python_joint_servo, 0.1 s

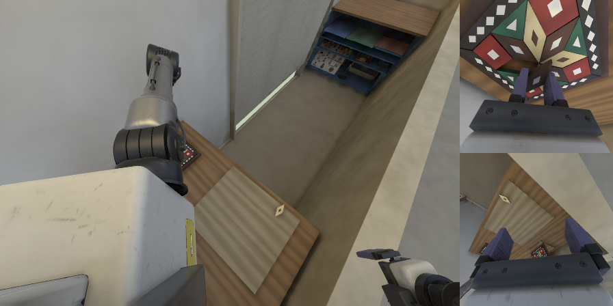R joints 84 29 -79 107 88 -99 78, 480 -80 1244, 0 0 -100, 0 -100 0, 94. L joints -1 87 -113 104 -55 -29 -42, -103 542 879, -1 0 -100, -9 -100 0, 30. Torso joints 538. Base. Camera 170 63 1668, 8 46 -88, 99 -16 0
right.servo_j([1.471, 0.504, -1.383, 1.875, 1.528, -1.729, 1.359])
right.gripper.move(0.094)
left.servo_j([-0.012, 1.513, -1.970, 1.811, -0.962, -0.498, -0.740])
left.gripper.move(0.030)
torso.move(0.538)
base.move(0.000, 0.000, 0.000)

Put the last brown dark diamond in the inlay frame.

left.servo_j([-0.043, 1.484, -1.980, 1.743, -1.051, -0.518, -0.664])
left.gripper.move(0.001)
